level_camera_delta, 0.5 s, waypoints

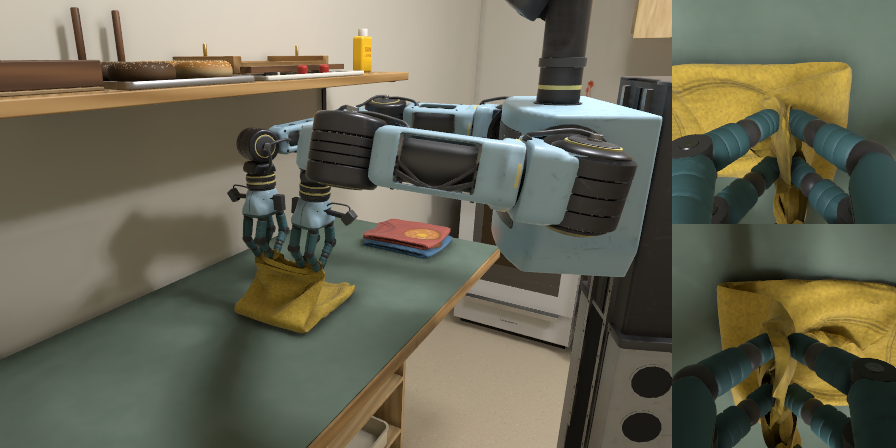R -147 386 989, 4 100 -3, 53 1 85, 1, tips 19 -9 132, 19 8 131, -19 6 129, -19 -11 129. L -52 388 930, -7 100 4, -53 0 -85, 1, tips 18 7 132, 19 -10 131, -19 -9 133, -19 8 133. Base. Camera 1315, 0 32 95, 100 1 0

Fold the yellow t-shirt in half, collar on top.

R524528537500500500499t500529481i500462469m500467475r500534477 L524528537500500500499t501471481i500538471m500541467r500458466 B500500500
